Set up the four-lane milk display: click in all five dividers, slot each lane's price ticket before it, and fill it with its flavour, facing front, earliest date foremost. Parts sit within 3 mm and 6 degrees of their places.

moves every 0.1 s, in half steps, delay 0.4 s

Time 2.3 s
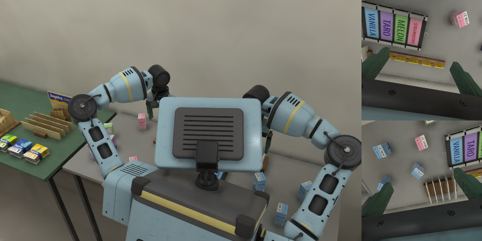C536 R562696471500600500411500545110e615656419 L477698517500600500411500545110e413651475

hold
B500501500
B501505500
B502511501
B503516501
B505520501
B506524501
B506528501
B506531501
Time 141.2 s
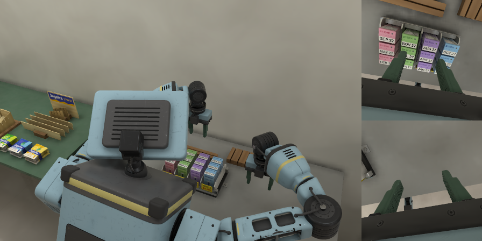C536 R571737460500600500591500458072e596687388 L514717520501600500590499457054e439679507

hold
hold
hold
hold
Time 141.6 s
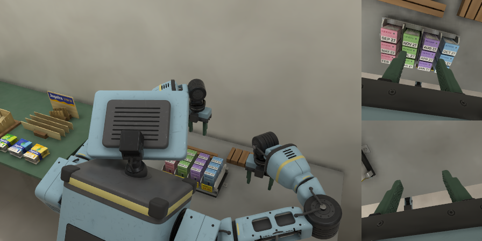C536 R571737460500600500591500458072e596687388 L513717520501600500590500457054e439679507

hold
hold
hold
hold
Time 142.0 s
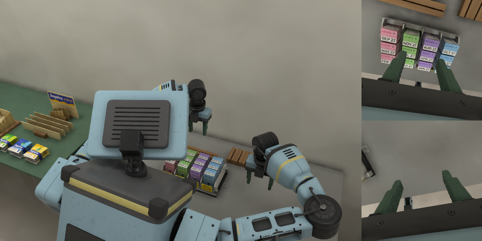C536 R571737460500600500591500458072e596687388 L513717520501600500590500457054e439679507

done
